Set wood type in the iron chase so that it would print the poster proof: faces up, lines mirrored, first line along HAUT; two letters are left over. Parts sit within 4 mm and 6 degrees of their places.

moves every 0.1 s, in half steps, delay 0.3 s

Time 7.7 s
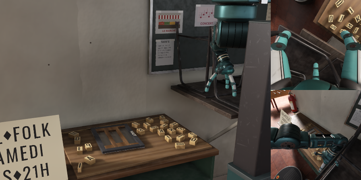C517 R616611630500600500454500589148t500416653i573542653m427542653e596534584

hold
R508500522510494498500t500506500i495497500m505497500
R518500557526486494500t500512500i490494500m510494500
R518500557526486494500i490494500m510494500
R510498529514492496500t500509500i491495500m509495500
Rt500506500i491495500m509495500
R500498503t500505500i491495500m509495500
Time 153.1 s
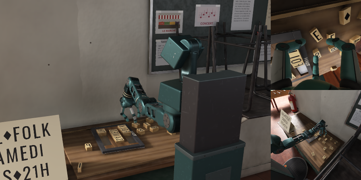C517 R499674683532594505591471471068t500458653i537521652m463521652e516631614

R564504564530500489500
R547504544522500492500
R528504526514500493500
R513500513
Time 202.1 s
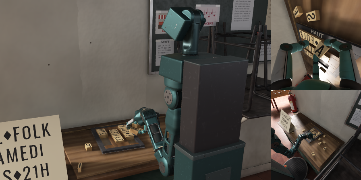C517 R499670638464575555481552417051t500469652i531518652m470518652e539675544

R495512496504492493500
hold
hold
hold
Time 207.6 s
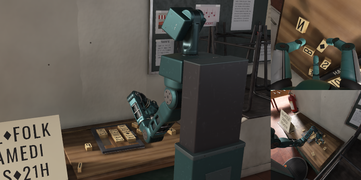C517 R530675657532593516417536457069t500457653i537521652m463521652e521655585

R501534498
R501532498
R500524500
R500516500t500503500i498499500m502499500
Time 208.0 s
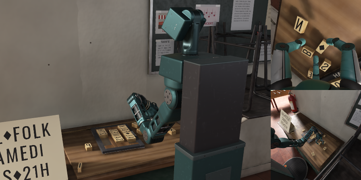C517 R530679657532593516417536457069t500457653i537521652m463521652e521656584

R500508500t500508500i493496500m507496500
R500504500t500512500i490494500m510494500
Rt500502500i498499500m502499500
Rt500503499i496498499m504498499
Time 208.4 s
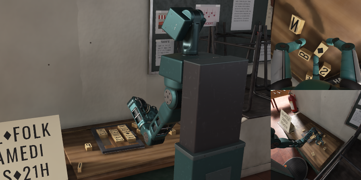C517 R530683657532593516417536457067t500459653i536521652m464521652e522658583

hold
Rt500505499i494497499m506497499
hold
R500498500t500502500
R500484500
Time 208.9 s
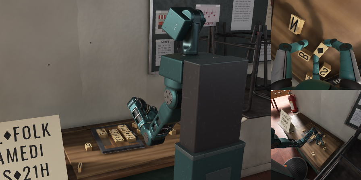C517 R530684657532593517417536457054t500466652i531518652m469518652e522658583

R500466500
R493452499500498500500
R484450497500492500500
R462464492497480500500
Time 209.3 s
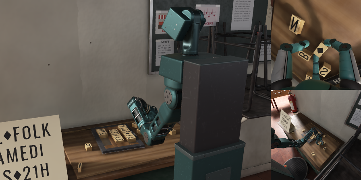C517 R530682657532593517417536457051t500469652i530517652m469518652e522658583

R439482486494468501500
R412494481496454499500
R393498476496444499500
R385498472496440499500
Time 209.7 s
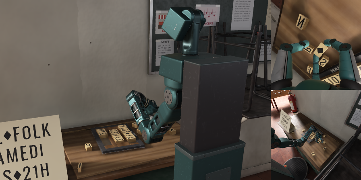C517 R526673656530593518420536451051t500469652i530517652m469518652e520656584

R387500473497438497500
R385500472498436496500
R385500472498436496500
R387500473500438497500
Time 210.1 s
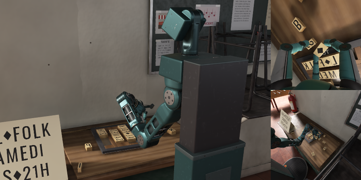C517 R504672651523594525446534423051t500469652i530517652m469518652e514659577

R387498473500438497500
R391498474501440496500
R397500477503442497500
R418502483503454497500
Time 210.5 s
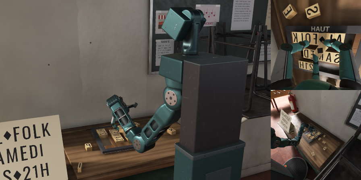C517 R479672645512594533489534407051t500469652i530517652m469518652e509660570

R442506488503468497500
R470508493502484501500
R490510497500494503500
hold
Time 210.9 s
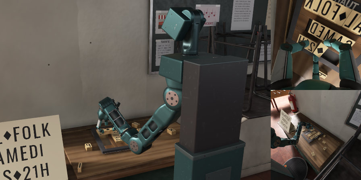C517 R459672640502593537526535410051t500469652i530517652m469518652e504659567

R502502501500500500500
hold
hold
hold
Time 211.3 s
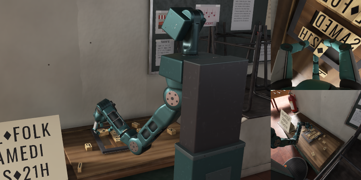C517 R453674639499593538536536414051t500469652i530517652m469518652e504660566

hold
hold
R500498500
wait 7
R499510502500498500500
R500520503497498500500
R500524503
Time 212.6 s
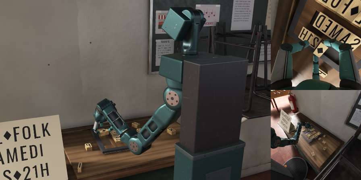C517 R453674639499593538535536414051t500469652i530517652m469518652e504660566

R500520500
R498512499
R497504500
R499502502499500504500
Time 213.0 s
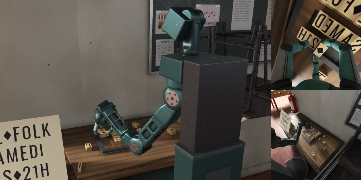C517 R453677639498593537536535413051t500469652i530517652m469518652e505660566

R502504501497500510500
R503506503494500516500
R505506504494500516500
R505508504497500510500
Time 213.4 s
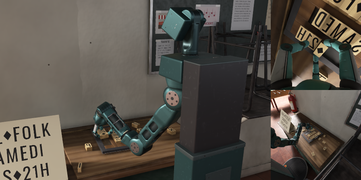C517 R452679639497593536536535413051t500469652i530517652m469518652e506661565

R502508504
R499506504
R499502504
Rt500498500i497498499m503498499
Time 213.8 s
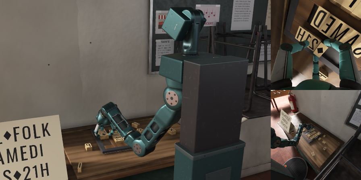C517 R453680640488594533532535412051t500469652i530518653m470518652e509662566

Rt500495501i500500499m499500500
Rt500493501i502501500m498501500
Ri502501500m498501500
Ri502501500m498501500
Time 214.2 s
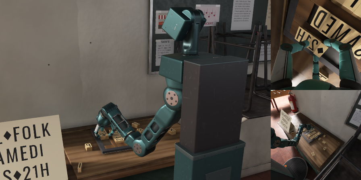C517 R453681640488594533532535412051t500469652i530518653m469518652e509662566

Rm498501500
Ri502501500
hold
Ri502501501m498501501
